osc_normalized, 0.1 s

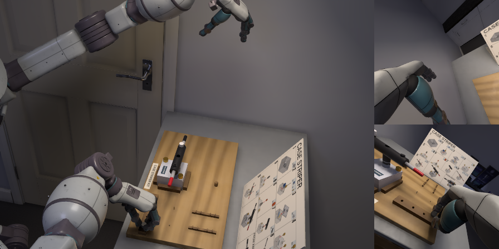R 631 -219 59, 8 -2 -100, 93 -35 8, 5, tips 21 44 154, 34 68 155, 9 71 155. L 939 195 477, -16 34 -93, -99 -4 16, 119, tips 21 14 152, 30 -130 154, 6 -130 154. Base. Camera 548 -1090 1157, 17 76 -63, 98 -17 6

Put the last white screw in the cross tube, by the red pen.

[0.014, 0.018, 0.045, 0.000, 0.001, 0.052, 1.00, 0.000, 0.000, 0.000, 0.000, 0.000, 0.000, 0.000, 0.000, 0.000, 0.000, 0.000, 0.000, 0.000, 0.000, 0.000, -1.00, 0.000, 0.000, 0.000, 0.000, 0.000, 0.000, 0.000, 0.000, 0.000, 0.000, 0.000, 0.000]
